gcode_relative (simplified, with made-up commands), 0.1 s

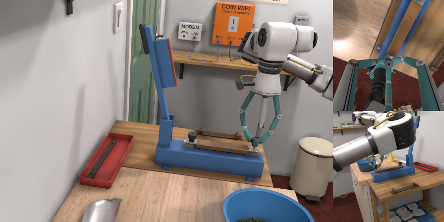R 412 147 102, -1 1 -100, 7 -100 -1, 19, tips 0 -16 199, 14 8 199, -14 8 199. Camera 439 1080 545, 23 -89 -39, -96 -28 8

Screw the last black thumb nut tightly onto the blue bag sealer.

G91 G1 X0.0 Y-0.3 Z-1.0 A-0.5 B0.0 C-10.0 S4.4
